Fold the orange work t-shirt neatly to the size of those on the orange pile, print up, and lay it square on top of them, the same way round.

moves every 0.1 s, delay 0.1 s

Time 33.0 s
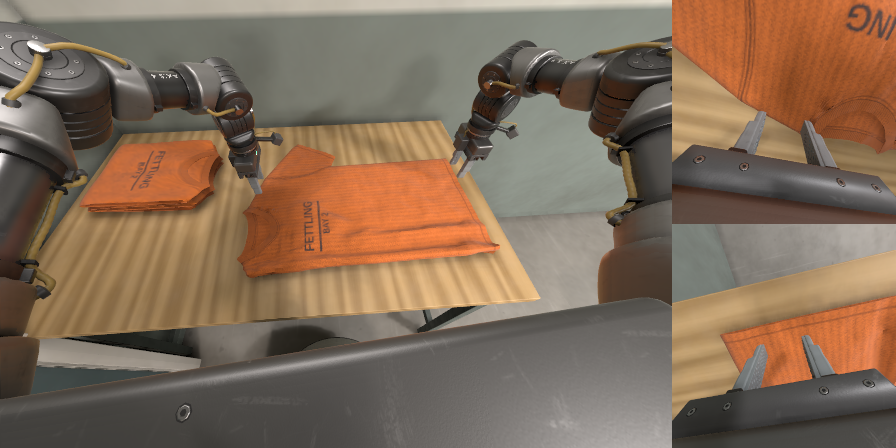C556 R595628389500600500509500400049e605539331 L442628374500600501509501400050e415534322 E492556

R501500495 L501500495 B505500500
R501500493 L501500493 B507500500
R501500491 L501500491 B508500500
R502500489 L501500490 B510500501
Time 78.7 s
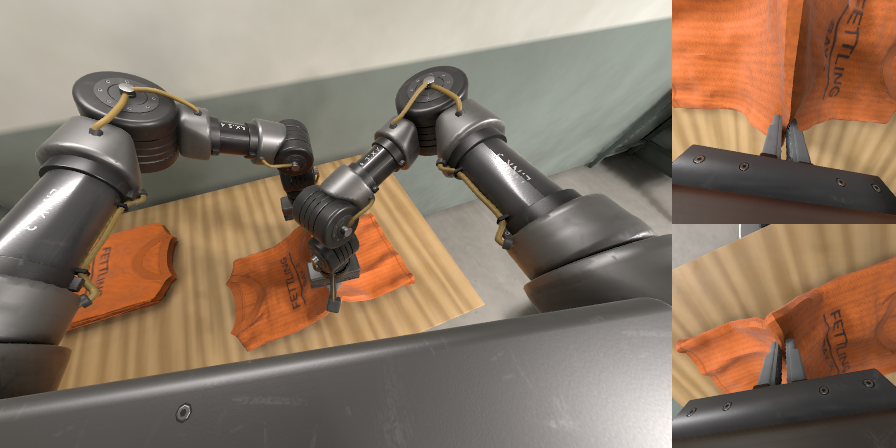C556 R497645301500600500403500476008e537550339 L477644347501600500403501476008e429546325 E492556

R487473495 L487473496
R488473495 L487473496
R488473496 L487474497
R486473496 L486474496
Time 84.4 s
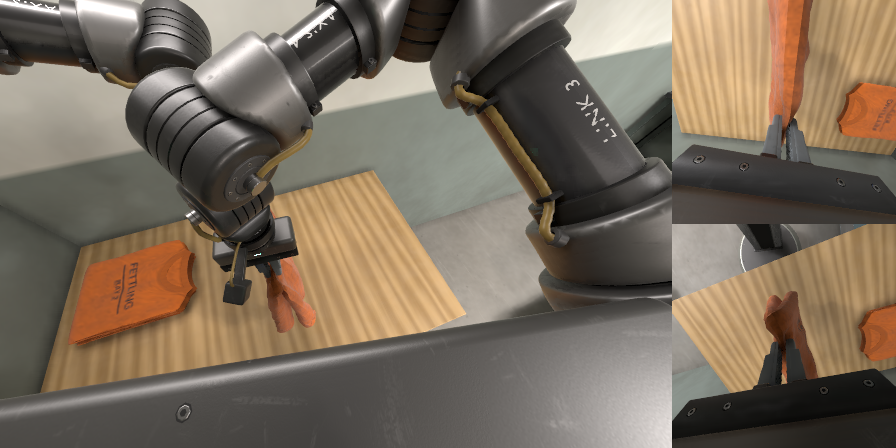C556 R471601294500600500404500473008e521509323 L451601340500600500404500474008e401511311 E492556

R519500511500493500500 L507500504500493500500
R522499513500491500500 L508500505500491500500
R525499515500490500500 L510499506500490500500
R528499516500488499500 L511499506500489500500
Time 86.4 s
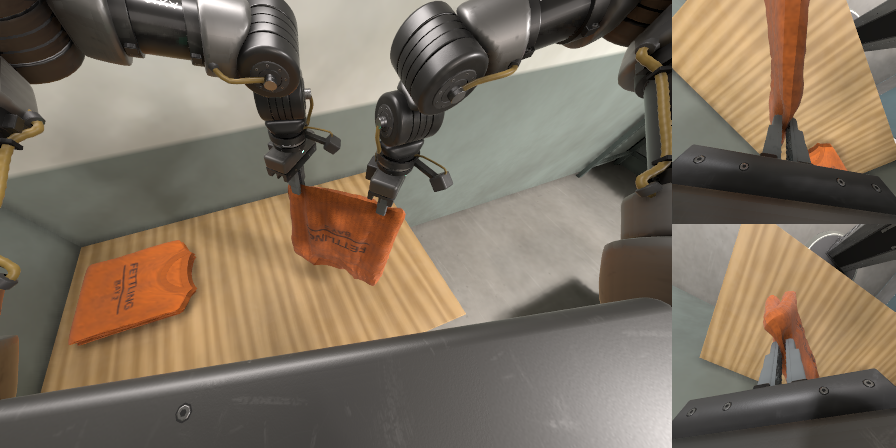C556 R526601330500600500456499410008e584509331 L479601344500600499456499410008e427511317 E492556

R522499515499489500500 L518499496496489500500
R519500513499490500500 L515500496495490500500
R516500511498492500500 L513500496495491499500
R513499508498493500500 L511500496496493499500e511499500
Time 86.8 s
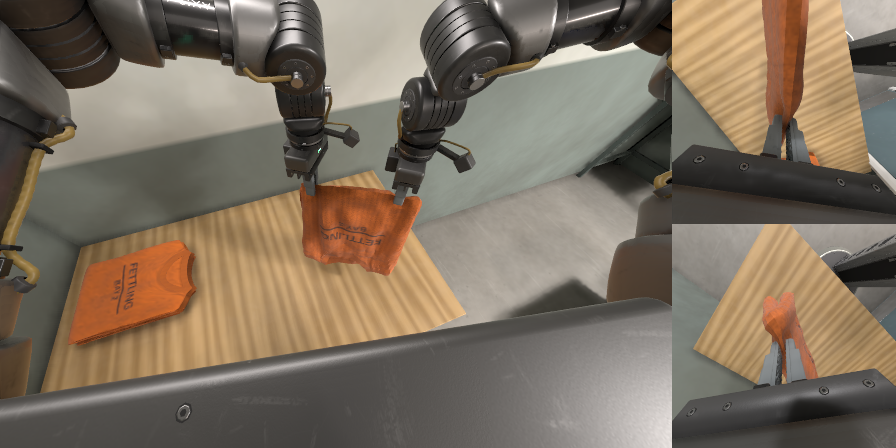C556 R536600337500600497473497404007e594511328 L487600343500600493472493404007e435514318 E492556

R509499506499495499500 L509499497497495500500e511495498
R507499504500496499500 L507499498498496500500e508496498
R504499502500498500500 Le503498499
hold
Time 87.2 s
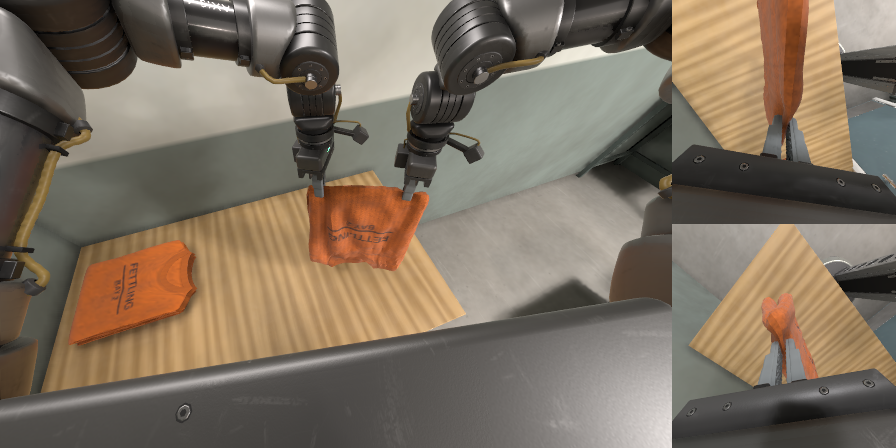C556 R540600339500600495479496402007e597512328 L491601342502599489479489403007e438512318 E492556

hold
hold
hold
hold
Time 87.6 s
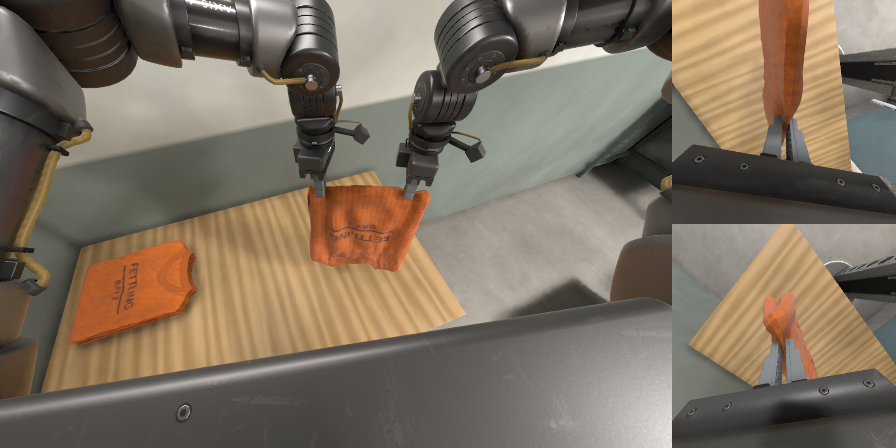C556 R541601339500600495479495402007e597512328 L491601342502599489479489403007e439512318 E492556

R500500499
hold
hold
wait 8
R502500501499498500500 L502499499499498499500
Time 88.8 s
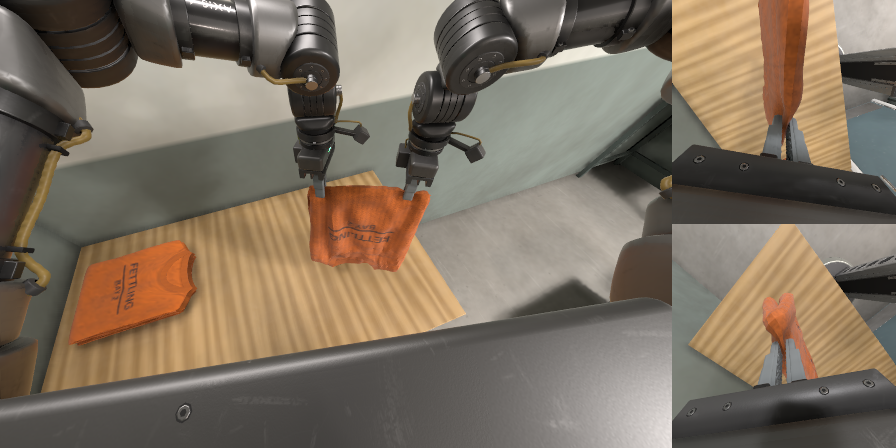C556 R540601339500600495479495402007e597512328 L491601342502599489479489403007e439512318 E492556

R505501502499497500500 L504500499498497499500
R509501504498496500500 L507500498497495499500
R511500506498494500500 L511500497496494499500
R514499508498493500500 L514499496495493499500
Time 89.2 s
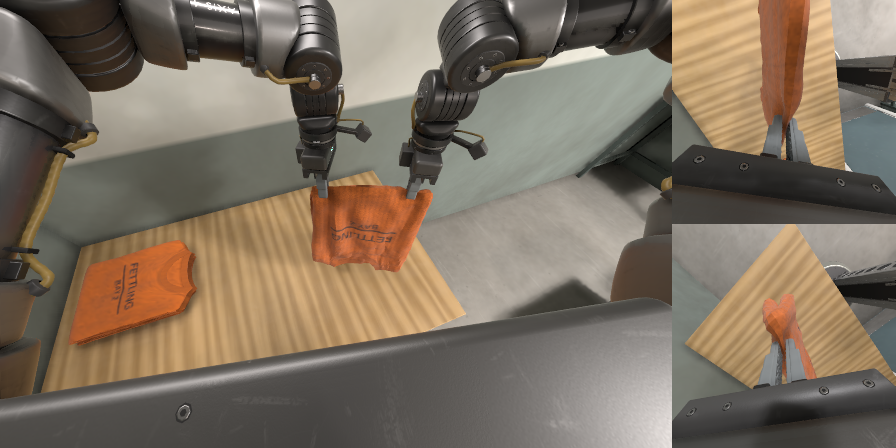C556 R543601340500600493484493402007e598512327 L493601341504599486484486402007e439514318 E492556

R516499509498492500500e505493494 L516499495494491498500
R518499510497490500500e503489493 L519499494493490498500
R519499511496489500500e502492495 L521499493492489497500
R520499512496489499500 L523499492491488496500
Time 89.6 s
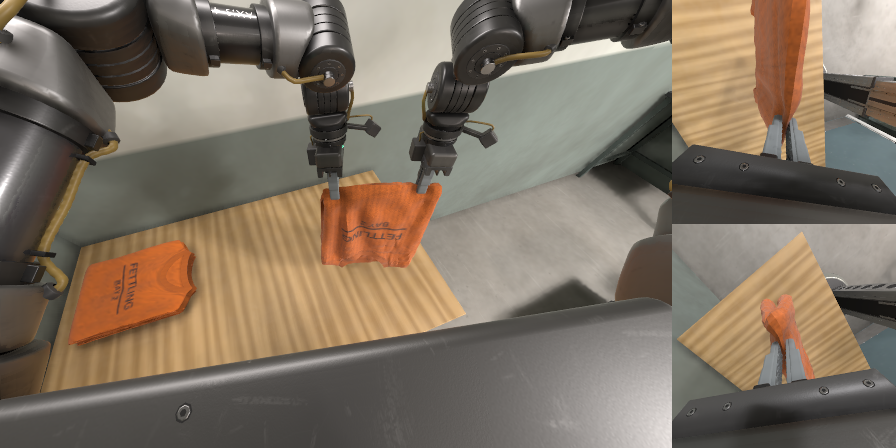C556 R550601344501599489497489401007e600510325 L500600339508597477496478403007e443517319 E492556

R521500512496489499500 L524500492490487496500
R520500511496488499500 L525500492490487495500
R520499511496488498500 L526499491491488495500
R520499510496489498500 L526499490492488495500
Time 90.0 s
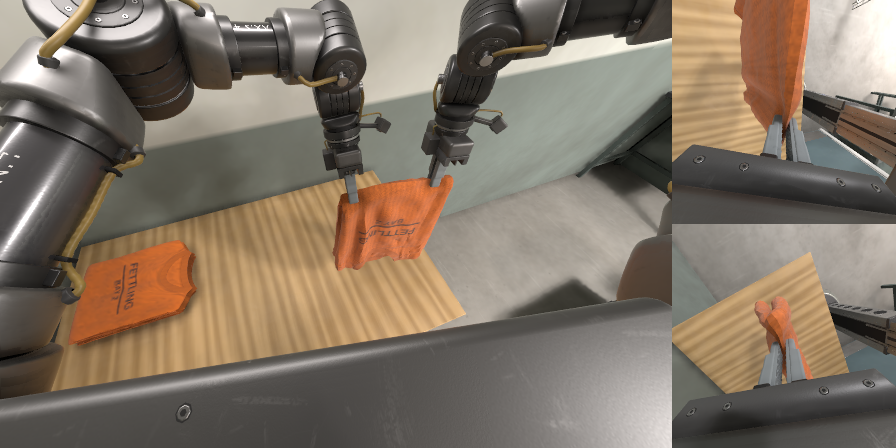C556 R558601349504599484513483402007e601510324 L510600335520592467511464407007e446523320 E492556

R519499509496489498500 L526499490492487494500
R518499509497488498500 L526499491492487494500
R518499509497488498500 L526500491492487494500
R519499508497488498500 L527500491493488494500
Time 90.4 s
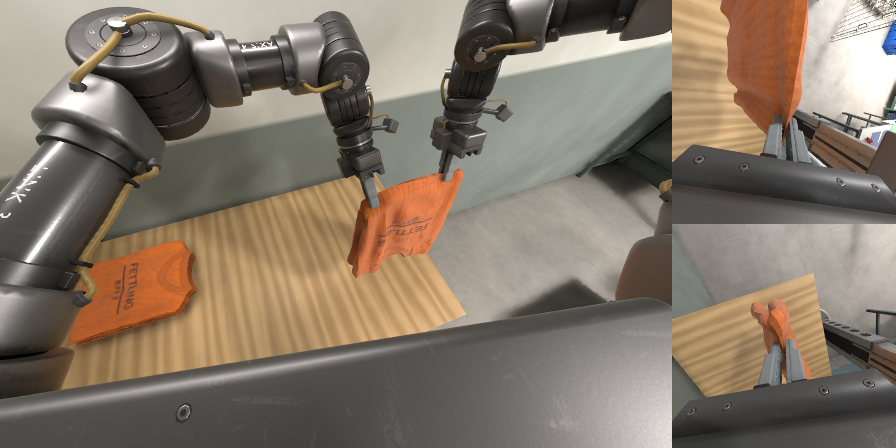C556 R566600353510597479528478407007e599509325 L522600332533586461524453415007e447530322 E492556

R519500508497488498500 L528500491494488494500
R518499507497489497500 L530499490495488494500
R518499507498489497500 L530499490495487495500
R517499506498488498500 L529499491496487495500
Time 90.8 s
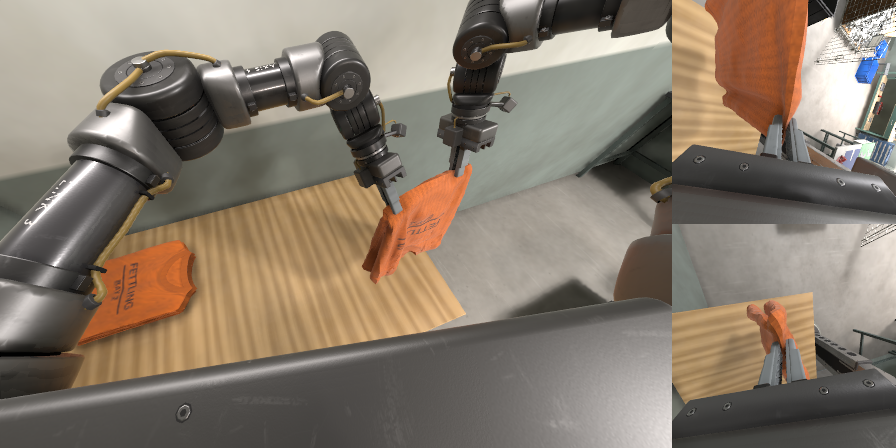C556 R574600356516596477542472414007e596508326 L534600328546580461534443425007e446540324 E492556

R517500506498488499500 L528499491497488496500
R515499505499490499500 L526499491498489497500e504514501
R513499504500491499500 L525499492498491497500e506510499
R511500503500492499500 L521500494499492498500
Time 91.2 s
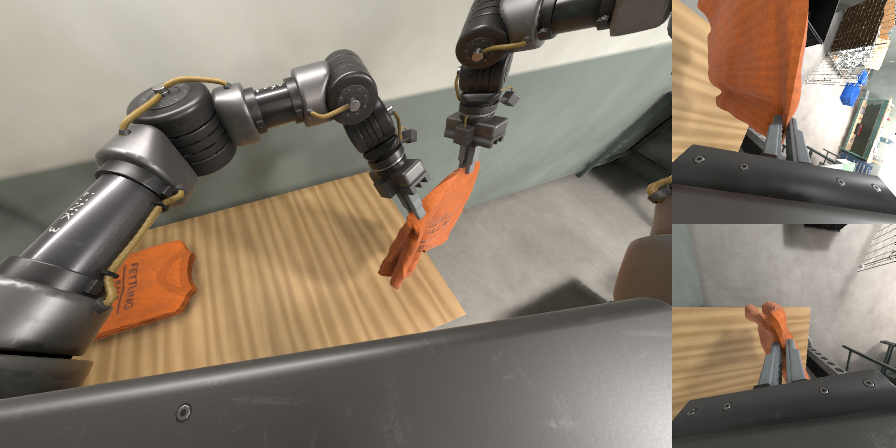C556 R581600359521595478555470422007e595508326 L545600324556576466543439434007e448547324 E492556

R509500503500494499500 L516499495500493499500
R506499503500495500500 L512499496500495499500
R504499502500496500500 L508499498500497499500
L504500499500498500500
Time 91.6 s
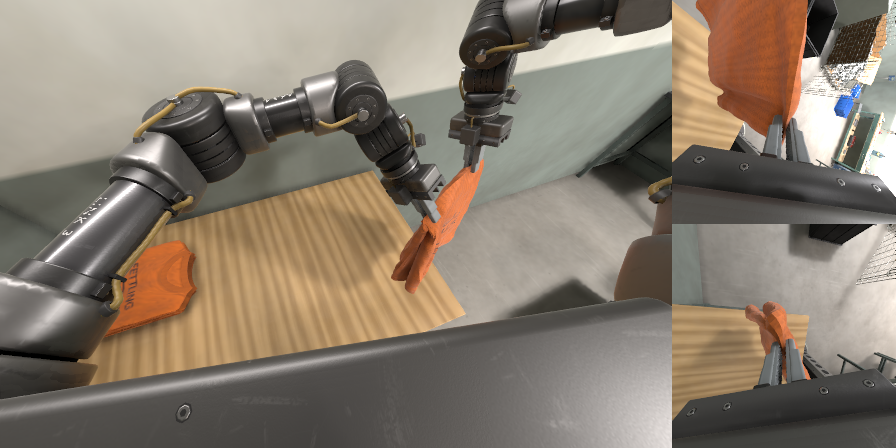C556 R585601360523595480562469427007e596507326 L552600322561574471548437438007e451550323 E492556

hold
L500500499
hold
hold
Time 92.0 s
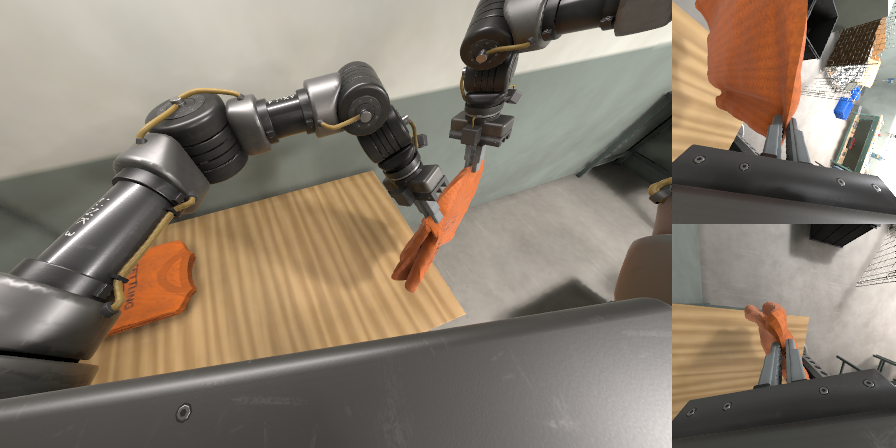C556 R585601360524595480562469428007e596507326 L553600322560574472548438439007e451550323 E492556

hold
hold
hold
hold
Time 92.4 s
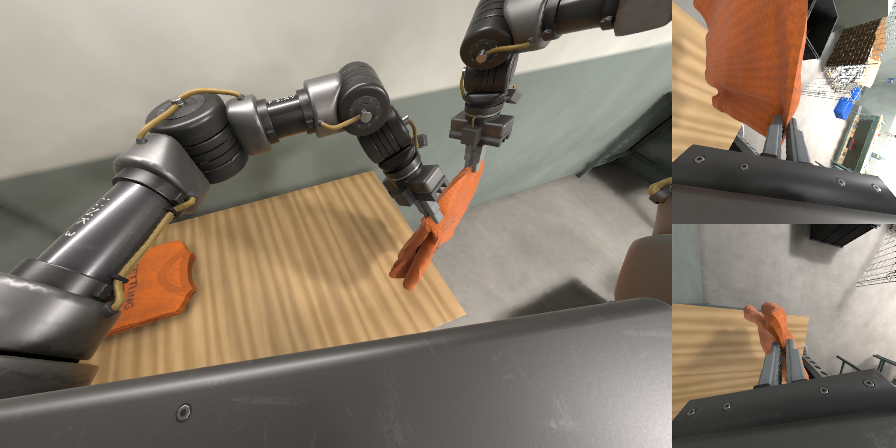C556 R585601360524595480562469428007e596507326 L553600322560574472548438439007e451550323 E492556

hold
B499500503
B496500511
B493500521
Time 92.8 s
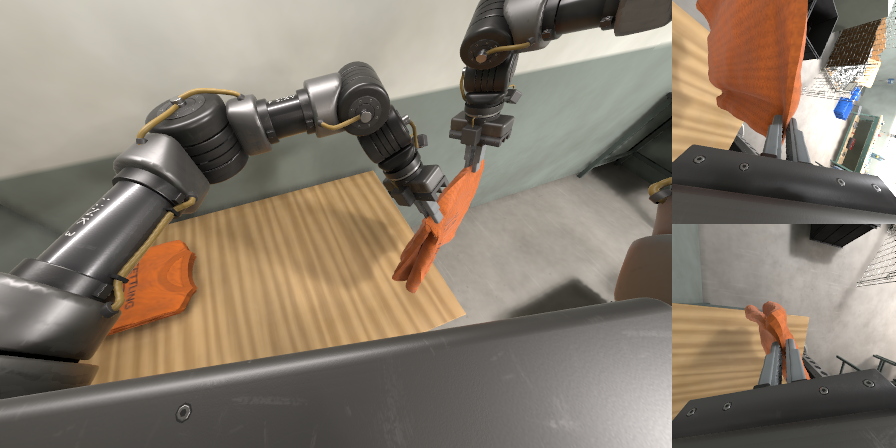C556 R585601360524595480562469428007e596507326 L553600322560574472548438439007e451550323 E492556

B490500530
R497498499 L497498498 B488500539
B485499547
B482499555
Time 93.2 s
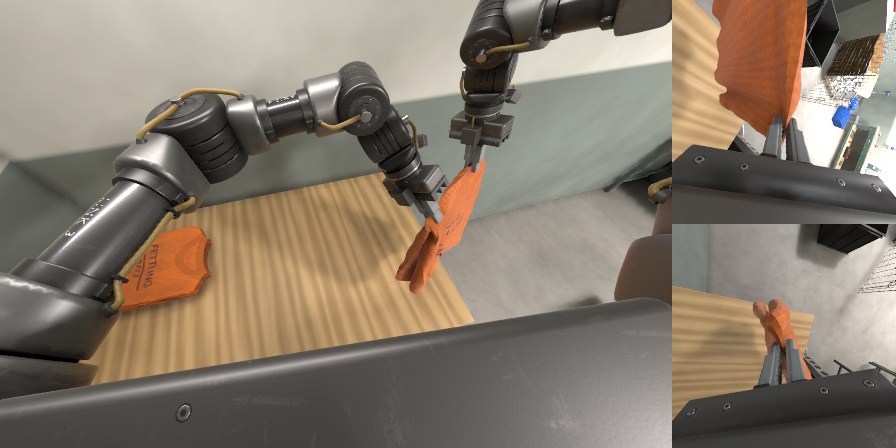C556 R585601360523595480562469428007e597507325 L553600322560575472548438439007e453550325 E492556

L498500500 B480499561
R499499499 B478499566
B477498571
B475498576
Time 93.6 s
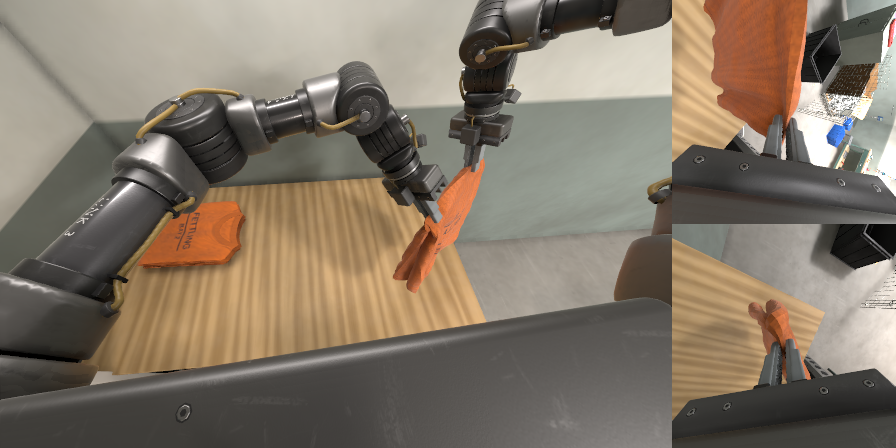C556 R584601361524595480562469428007e598507324 L552600322560574472548437439007e454550325 E492556

B474498578
B474498579
B474498580
L500499499 B473498580
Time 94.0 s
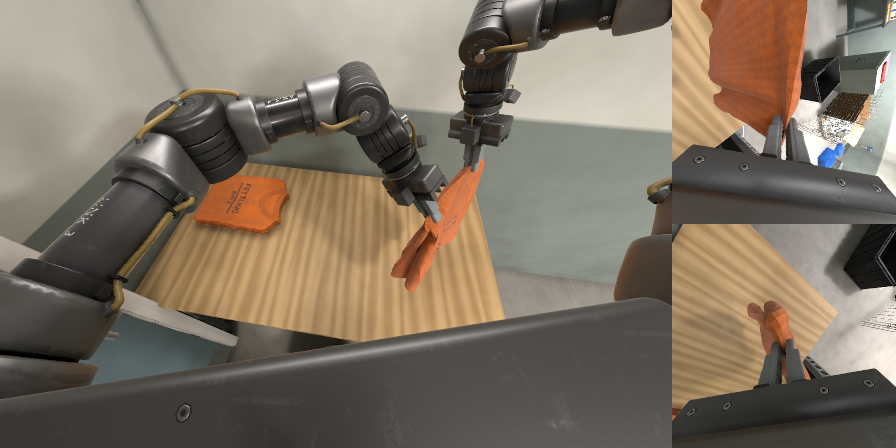C556 R584601361524595480562469428007e599507324 L553600322561574472548437439007e454550326 E492556

B474498578
B475498577
B476498573
B477498568
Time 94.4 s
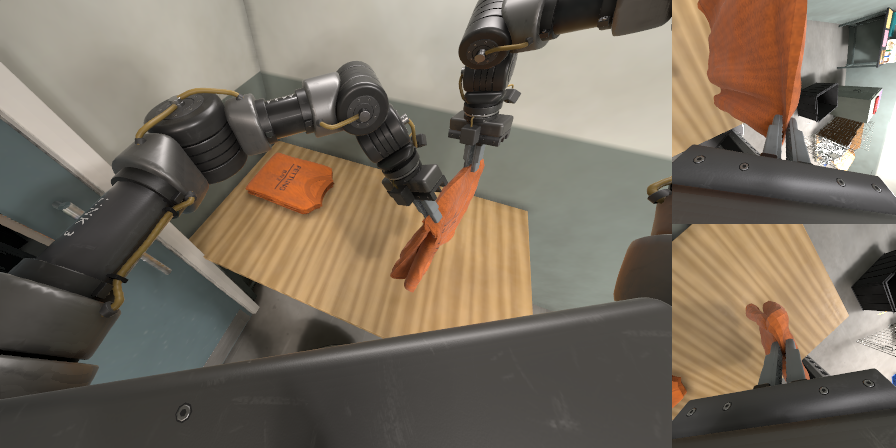C556 R584601361524595480562469428007e598508325 L552600322561574472548437439007e454550326 E492556

B479498563
L501500499 B481498557
B484499548
R502500500 B486499542
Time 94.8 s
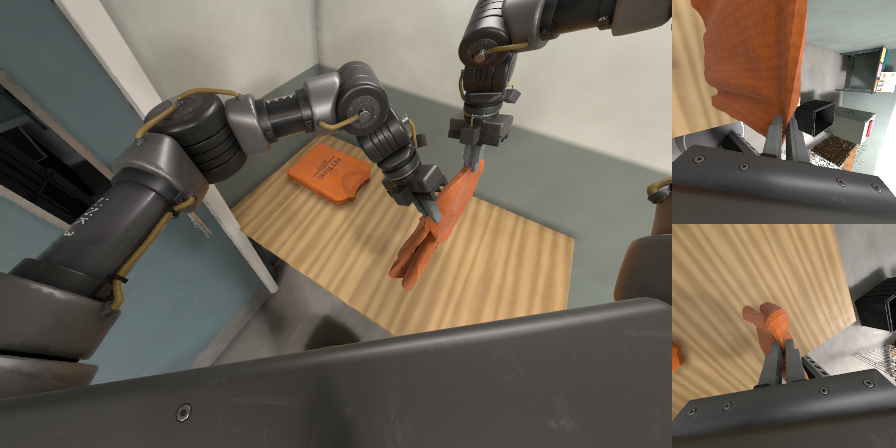C556 R585600361524595480562469428007e598507325 L552600322561574472548437439007e453550325 E492556

L502500500 B489499534
B492499527
R501500500 B495499517
R502500500 L501500500 B497499508
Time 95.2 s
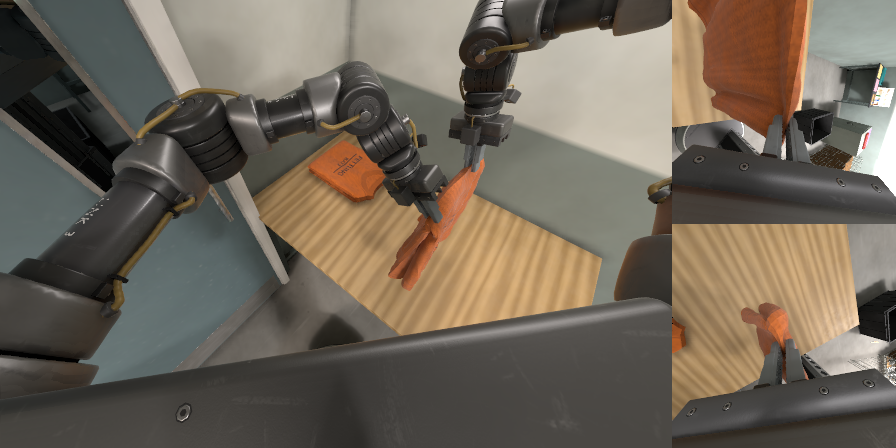C556 R585600361524595480562469428007e596508326 L553600322561574472548437439007e452551324 E492556

hold
hold
hold
R499500500
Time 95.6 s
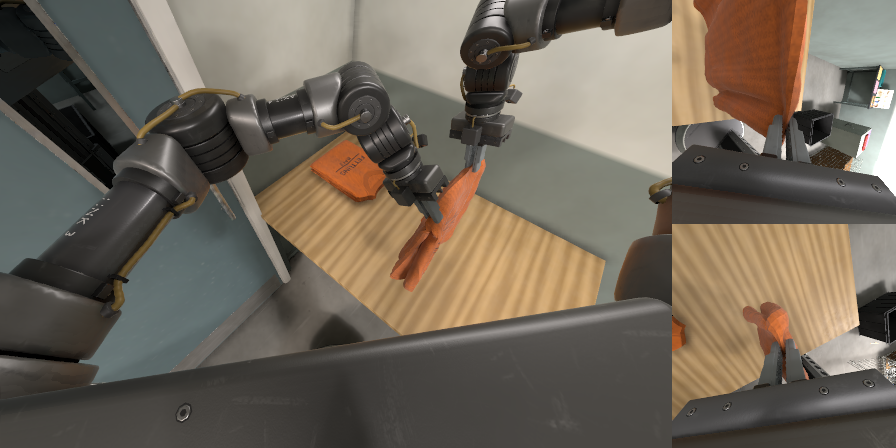C556 R585601360524595480562469428007e596507326 L553600322560574472548438439007e451550323 E492556

hold
hold
hold
hold
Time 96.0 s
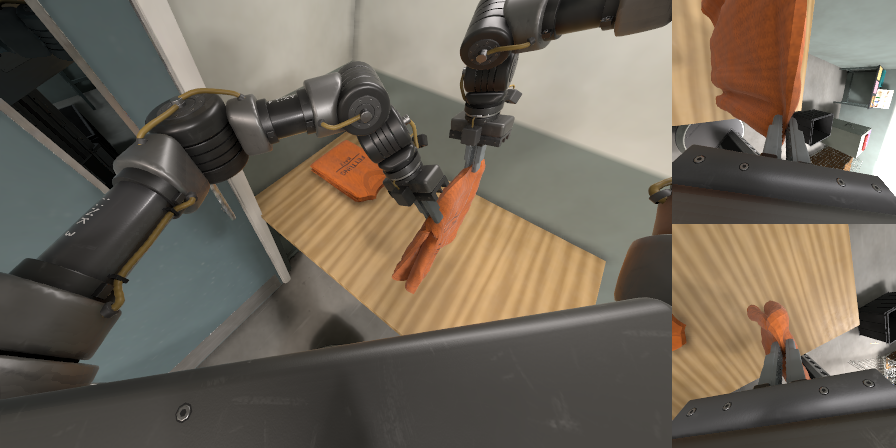C556 R585601360524595480562469428007e596507326 L553600322561574472548437439007e452550323 E492556

hold
hold
hold
hold
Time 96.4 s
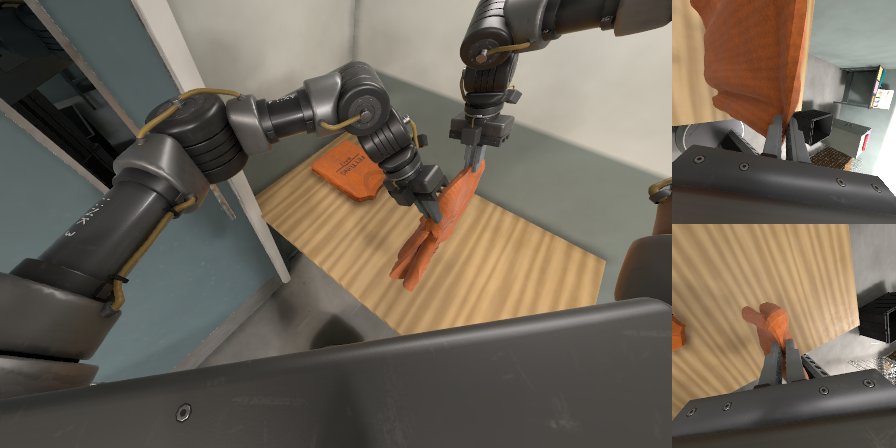C556 R585601360524595480562469428007e596508326 L553600322560574472548437439007e451550323 E492556

hold
hold
hold
hold
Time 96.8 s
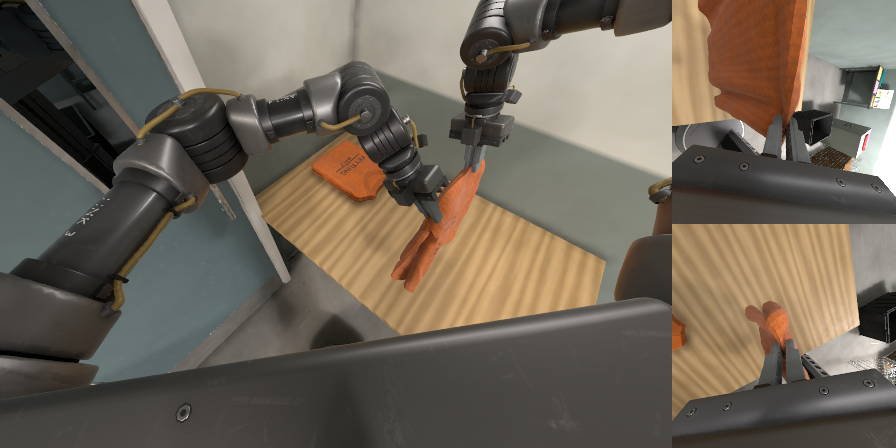C556 R585601360524595480562469428007e596508326 L553600322560574472548437439007e451550323 E492556

hold
hold
hold
hold
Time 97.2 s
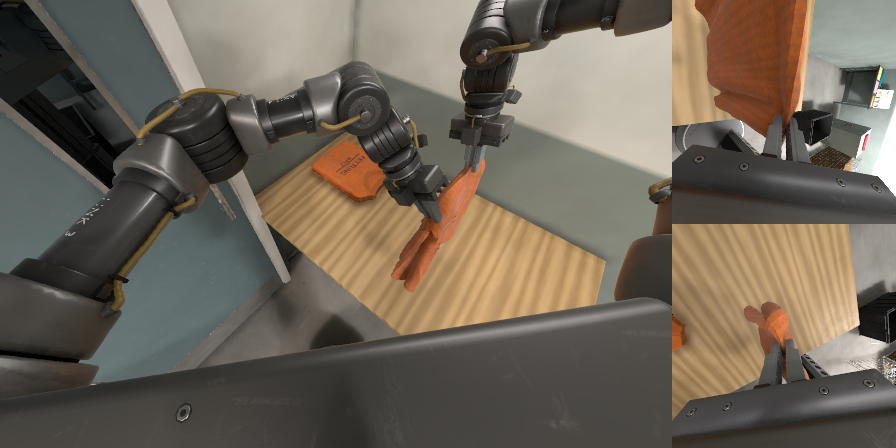C556 R585601360524595480562469428007e596508326 L553600322561574472548437439007e451550323 E492556

hold
hold
hold
hold
hold
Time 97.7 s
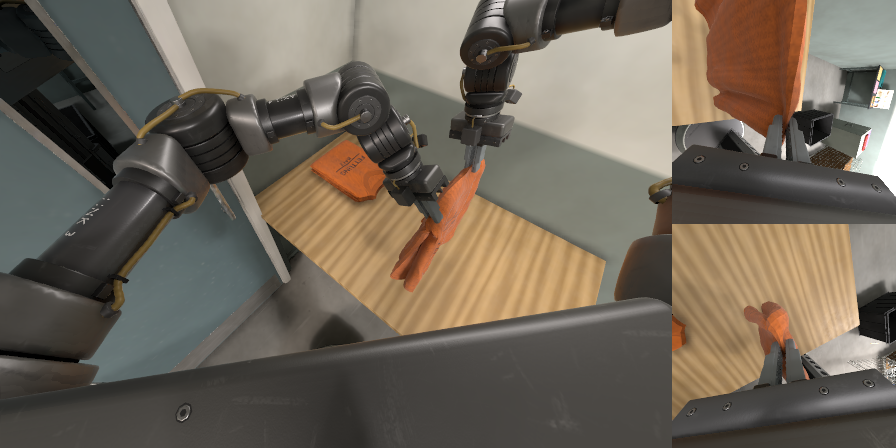C556 R585601360524595480562469428007e596507326 L553600322560574472548437439007e451550323 E492556

hold
B500500500
B506500498
B517500494
B530500494
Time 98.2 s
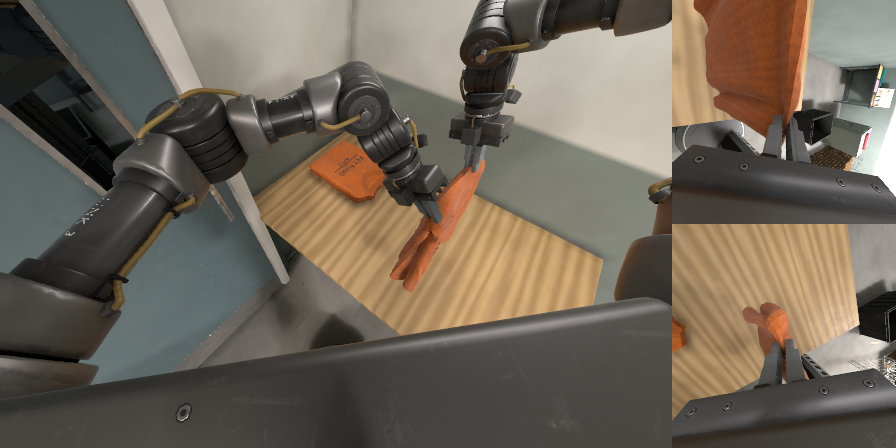C556 R585600361524595480562470427007e596508328 L553600323561574472548438438007e452551325 E492556

B542500497
B550501495
B554501492
B554501489
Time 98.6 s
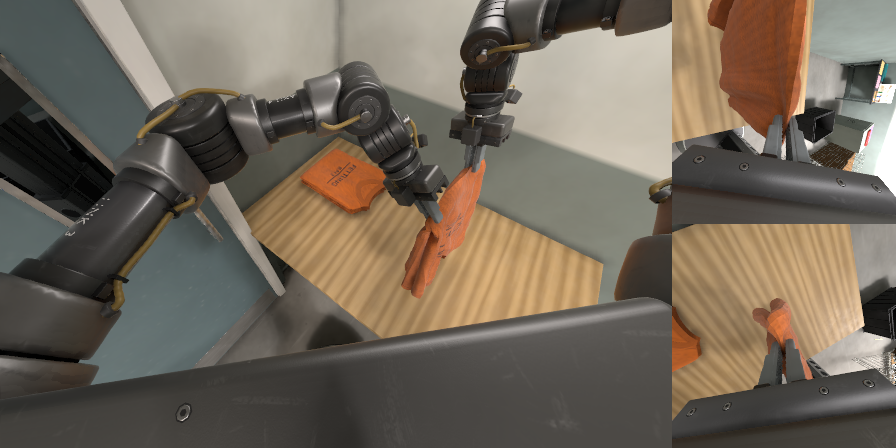C556 R585601360523595480562470428007e596507323 L553600322560575472548438439007e451550320 E492556

B551501488
B544501490
B532502492
B519502495
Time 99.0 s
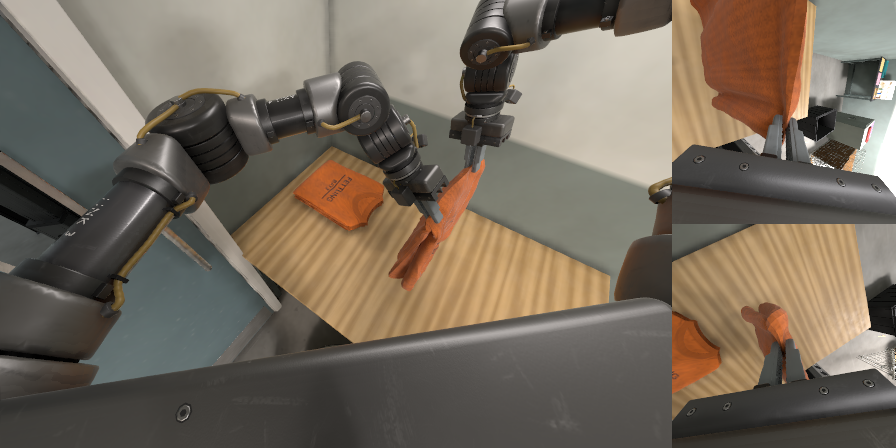C556 R585601360524595480562469428007e596507323 L553600322560574471548437439007e451550320 E492556

B509502497
B510502500
B521502505
B534502509
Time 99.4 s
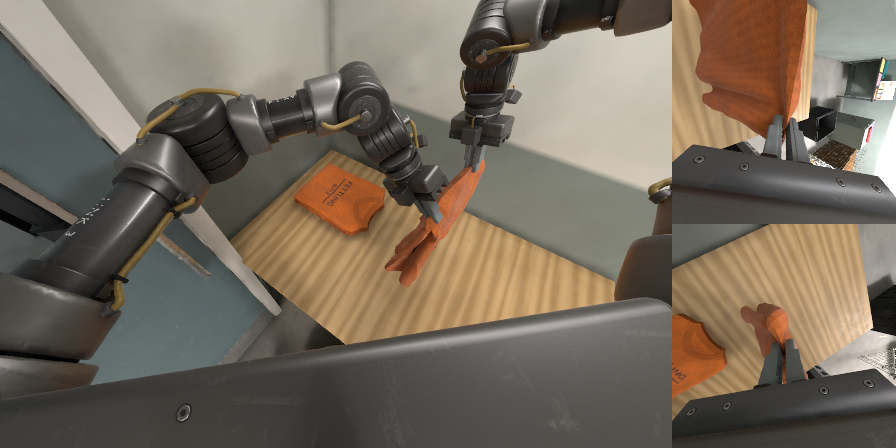C556 R585600361524595480562470427007e596508326 L553600323560575472548438438007e452551324 E492556

B545502512
B552502514
B555502515
B554502515
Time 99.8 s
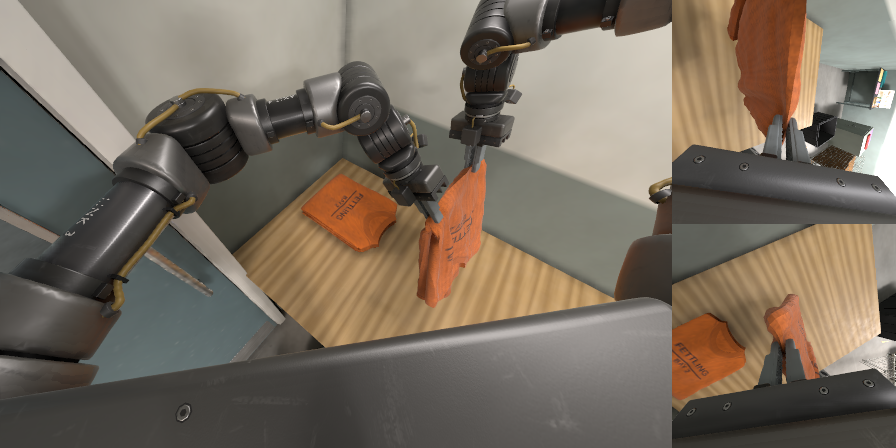C556 R585601360523595480562469428007e597507321 L553601322560574472548437439007e452550319 E492556

B548502513
B539502510
B528501506
B514501501
